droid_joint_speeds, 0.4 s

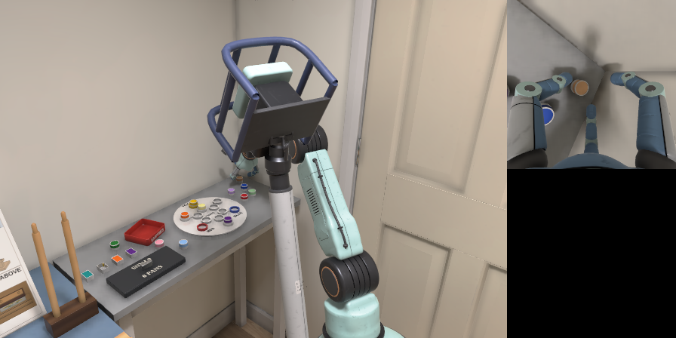R joints 6 20 81 3 25 58, 716 -72 51, 65 -7 -76, 29 -90 33, 66, tips 0 -41 147, 35 20 147, -36 20 147. Torso joints 16. Base. Camera -656 670 787, 78 -46 -42, -51 -86 0

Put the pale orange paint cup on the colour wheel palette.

[-0.01, 0.07, -0.02, -0.02, -0.06, 0.02, 0.71, 0.000, 0.034, 0.000, -0.026, -0.015, 0.000, 0.031, -0.016, 0.000, 0.000, 0.000, 0.000, 0.000]
